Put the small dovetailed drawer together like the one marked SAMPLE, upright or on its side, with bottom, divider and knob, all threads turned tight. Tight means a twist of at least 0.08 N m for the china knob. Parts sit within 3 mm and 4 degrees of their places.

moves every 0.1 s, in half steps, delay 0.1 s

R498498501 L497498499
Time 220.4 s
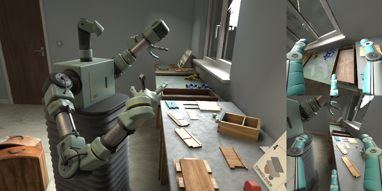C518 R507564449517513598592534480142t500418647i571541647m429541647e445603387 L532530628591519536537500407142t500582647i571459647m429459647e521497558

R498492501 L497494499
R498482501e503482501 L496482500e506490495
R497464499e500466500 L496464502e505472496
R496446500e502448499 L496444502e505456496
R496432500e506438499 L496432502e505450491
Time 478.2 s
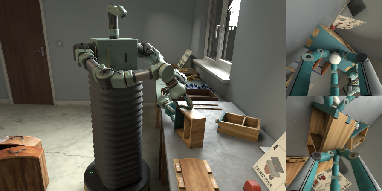C518 R558592487557582505582443507000t500501642i506507646m496508647e455555485 L552615512527500404590465525028t500522647i519489646m480489646e569589625

Rt500507496i481485486m519484485 Lt500497499i498501499m501501499
Rt500501499i489490493m512489492 Lt500492497i494503497m506503497
Rt500495502i497495498m504494498 Lt500488495i489506494m510506494
Rm503494498 Lt500488495i488507494m511506494
L497498499501500493500m508504496
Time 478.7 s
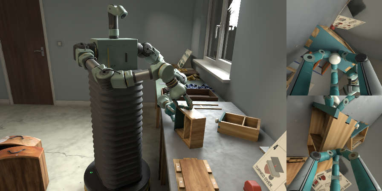C518 R558592487557582505582443507000t500498643i506507647m495508648e455555485 L552615512527500404590465526019t500520646i515491645m486492644e569589624

Rt500502499i491492494m509490493 L496498502510500460500i491507495
Rt500512493i478485483m522483482 L496498502521500422500
Rt500521486i468479471m531477469 L495498503529500392500
Rt500521486i468479470m532477469 L495498504533500377500e521480475
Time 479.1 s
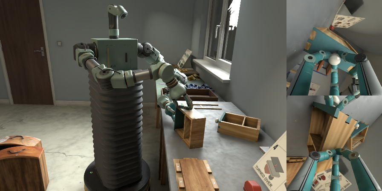C518 R558592487557582505582443507000t500499642i506507646m495507647e455555485 L552615512527500404579442522016t500517645i513490644m487493643e571588623

Rm532477469 L495496504534500372500i495509496
L495496504533500377500t500493497i496511496m507500498
Ri468478470 L495496504527500397500i498513496m506499498
Rt500519487 L497496503519500423500t500494498i499514497m505498499
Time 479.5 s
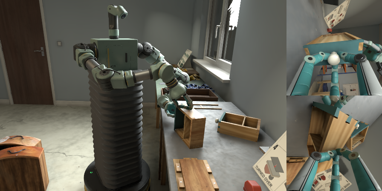C518 R558592487557582505582443507000t500501642i506507646m496508647e455555485 L552615512527500404531405509015t500517645i511487644m487495643e573586620

L497496503515500442500i500514497m504497499
Rt500513491i473481478m526480477 L497496503513500452500t500496499m504497499
Rt500507495i481485486m519484485 L497496503512500455500t500497499i500512497m502497499
Rt500501499i488490493m512489492 L497496503512500455500t500498499i500510497m501497500e508488488
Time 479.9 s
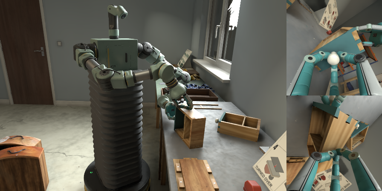C518 R558592487557582505582443507000t500501642i506508646m496508647e455555485 L552615512527500404491400497016t500516645i513488645m488492644e575584618

Rt500495502i497495498m503494498 L497496503510500456500t500499500i501509498m500498500
L497496503511500457500i499505498
Ri497495498 L497496503511500457500i495504497m502500499
Rt500502499i491492494m509490493 L496498502513500457500m502501499
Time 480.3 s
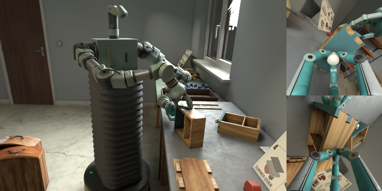C518 R558592486557582505582443507000t500497643i507507647m495508647e455555485 L552615512527500404470405492018t500516645i517493646m487490644e575583617

Rt500512493i478484483m521483482 L496498502513500457500t500501500i495503497
Rt500521486i469479471m531477469 L496498502513500452500i496503498
Ri468479470m532477469 L496496502518500430500
L496496502525500405500t500499499i495505497m504501498e511486477
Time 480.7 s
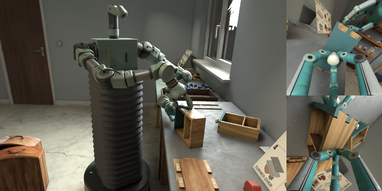C518 R558592487557582505582443507000t500500642i506507646m495508647e455555485 L552615512527500404445418484019t500517645i516491645m486490645e576581615

L496496502531500385500t500496498i494504497m503503498
Ri468478470 L496496502533500375500m504503498
Rt500519487i468477470m532476469 L497496503534500372500t500496498i493504496m505503497
L495496504534500372500t500497499m506502497e512480468
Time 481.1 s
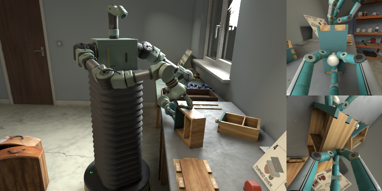C518 R558592487557582505582443507000t500501642i506507646m496508647e455555485 L552615512527500404408469474017t500515644i514490645m485493645e578579611

Rt500513491i473481478m526480477 L497498503534500372500i496506497m507500497
Rt500507495i480485486m519484485 L497498503532500378500i496507497m509498497
Rt500501499i488490493m511489492 L497496503523500410500i497507497m510497497
Rt500495502i497494498m503494498 L497496503514500449500t500499500i497505498m510496497
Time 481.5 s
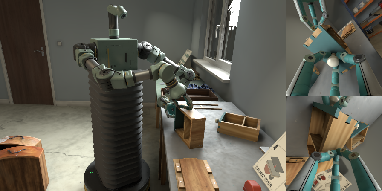C518 R558592487557582505582443507000t500500642i506508647m496508647e455555485 L552615512527500404409532475016t500514644i513491645m483495644e580577607

Lm509496498
Lt499500500m508495498
Rt500507496i485488489m515487488 Lt500501500i497502499
Rt500516489i474481477m527480476 Li498501499m506496498
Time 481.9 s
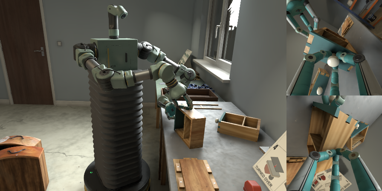C518 R558592487557582505582443507000t500497643i507507647m495508648e455555485 L551615512527500404418552477016t500514645i514493645m483493645e580576606

Rt500521486i468478470m532477469 Li499500499m503498499
Lt500499500i499500500m500501500
L497496503t500501500i501499500m498502500
Lt500502500i503498500m497501500
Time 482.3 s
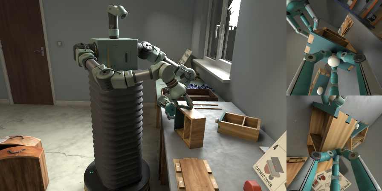C518 R558592487557582505582443507000t500500641i506507646m496508647e455555485 L552615512527500404418553477018t500516645i515493645m483491646e580576606

Rm532477469 Lt500503500i504498500m497500500
Rt500519488i468478471m532476469 Lt500507500i506496500m495498499
Rt500518487m531477469 Lt500507501i505496501m495496500
Rt500513491i474482478m526480477 Lt500506501i504497501m495495500
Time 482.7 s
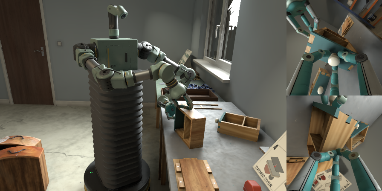C518 R558592487557582505582443507000t500501642i506507646m496508647e455555485 L551615512527500404418553477028t500521645i519490645m479490646e580576606

Rt500507495i481486486m519484485 Lt500504501i503498501m499497501
Rt500500499i489490493m511489492 Li502499501
Rt500494502i497495498m503494498 L498498501494500520500
Ri498495498m503494498 L498498501483500559500i501499501
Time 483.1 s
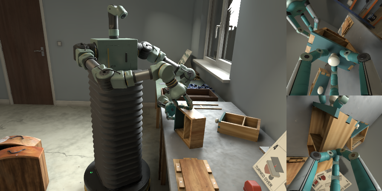C518 R558592487557582505582443507000t500498642i506507647m495508647e455555485 L551615512527500404417551477037t500526646i522487646m476486646e580576606

Rm503494497 L498498501475500595500e493512519
Rt500502500i491492495m509490494 L498498501469500615500
Rt500512494i479485484m521483483 L498496501467500623500
Rt500520486i469479471m531477469 L498498501467500625500
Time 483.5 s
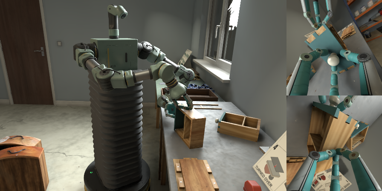C518 R558592487557582505582443507000t500497643i507507647m495508647e455555485 L551615512527500404404502473037t500526646i523487647m476487646e579577609

Rt500520486i468478470m532477469 L498498501466500626500e490516522
Rt500519487 L500498500466500626500
L497498499466500626500
L499498498467500625500
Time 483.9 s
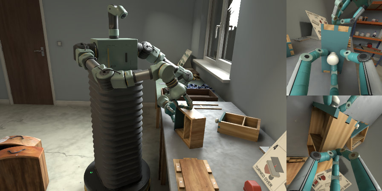C518 R558592487557582505582443507000t500500642i506507646m496508647e455555485 L552615512527500404434427482037t500526646i523487647m477487646e577581614

Rt500519487m532477469 L498498501467500625500
Ri468478470m532476469 L498498501466500626500e488516521
Rt500514491i474481478m526480477 L498498501466500626500
Rt500507495i481485486m519484485 L497496499466500626500
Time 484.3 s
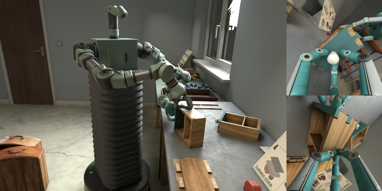C518 R558592487557582505582443507000t500501642i506507646m496508647e455555485 L551615512527500404489401497037t500526646i523487647m477487646e575583618

Rt500501499i488490493m511489492 L498498501466500628500
Rt500495502i497495498m503494498 L498498501466500628500
L498498501466500626500e485516520
Ri497495498 L498498501466500626500
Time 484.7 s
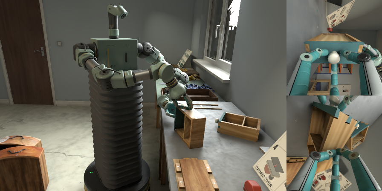C518 R558592487557582505582443507000t500498643i506507647m495508647e455555485 L551615512527500404557420516037t500526646i523487647m477487646e572586622

Rt500507496i485488489m515487488 L500498500473500603500
Rt500516490i473482478m527480477 L500498500482500566500
Rt500521486i468478470m532477469 L500498500492500530500
L498498501
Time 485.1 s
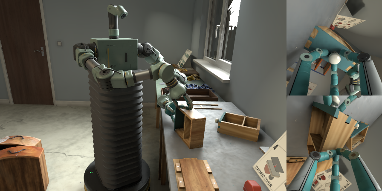C518 R558592487557582505582443507000t500499642i506507646m495507647e455555485 L552615512527500404589463525037t500526646i523487647m477487646e570589624

hold
Ri468478471
Lt500497500i496502500m503502500
Rt500519488m532476469 Lt500496500i495503500m504502500
Rt500518487m532477469 L497498499m504502500
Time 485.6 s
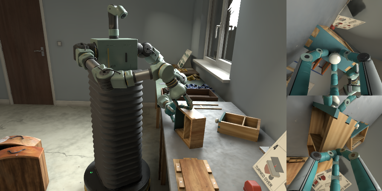C518 R558592487557582505582443507000t500501642i506507646m496508647e455555485 L552615512527500404590465525033t500524646i521488647m478488646e569589625

Rt500513491i474482478m526480477 Lt500496500i496502499m504502500
Rt500507495i481486486m519485485 Lt500498500i499501499m502501500
Rt500501499i489491493m511489492 Lt500497499i495503498m504502498
Rt500495502i497495498m503494498 Lt500494497i491505496m508504496
Rm503494498 Lt500490496i487507494m512507494
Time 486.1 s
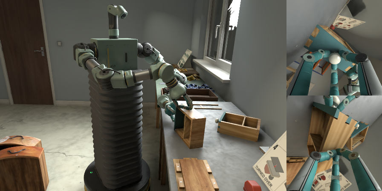C518 R558592487557582505582443507000t500499642i506507647m495508647e455555485 L552615512527500404590465525024t500522646i517490646m483490646e569589625

Rt500496501i498495498m503494497 L498498501502500495500t500491496
Rt500507496i485488489m515487488 L498498501510500460500t500491497i490507495
Rt500516490i474482478m526480477 L496498502521500422500
Rt500521486i468479470m532477469 L496496502529500392500t500491497e520482477
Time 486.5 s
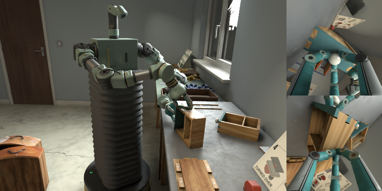C518 R558592487557582505582443507000t500498642i506507646m495507647e455555485 L552615512527500404583449523016t500519645i512491645m487493643e570589624

L497496503532500378500i493509495
Rt500519487 L497496503534500372500t500494497i495510496m506501498
L497496503533500377500i497512496m506499498
Ri468478471 L497496503527500397500t500496498i499513497m505498499
